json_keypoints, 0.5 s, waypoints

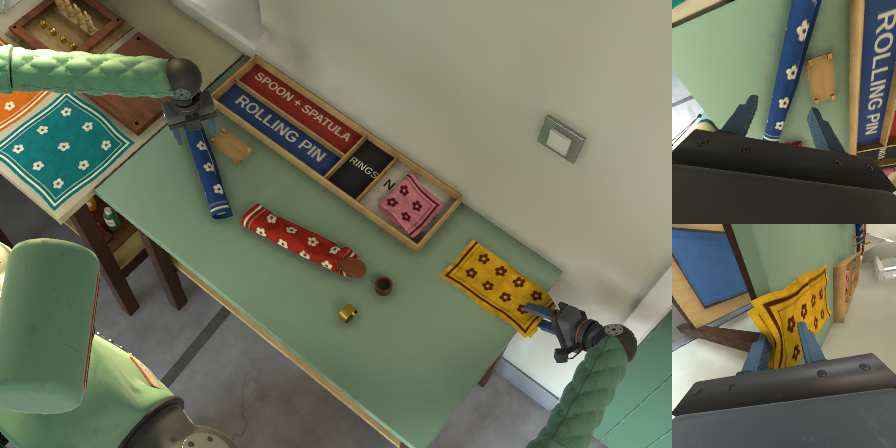R 864 -446 5, 0 85 -53, 1 53 85, 38. L 680 408 131, 0 -1 -100, 86 -50 0, 70. Base. Camera 16 -562 1809, 36 30 -88, 64 -77 0
{"right": {"points": [864.5, -548.1, 68.3, 864.2, -461.5, -19.7, 864.7, -431.0, 29.2]}, "left": {"points": [680.3, 409.3, 251.0, 719.1, 385.7, 131.2, 641.6, 430.9, 130.8]}, "base": [0.0, 0.0, 0.000]}

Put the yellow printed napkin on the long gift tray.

{"right": {"points": [865.2, -554.8, 75.0, 864.8, -465.4, -8.4, 865.2, -440.6, 31.3]}, "left": {"points": [680.2, 409.5, 251.0, 719.1, 385.8, 131.2, 641.6, 430.9, 130.8]}}
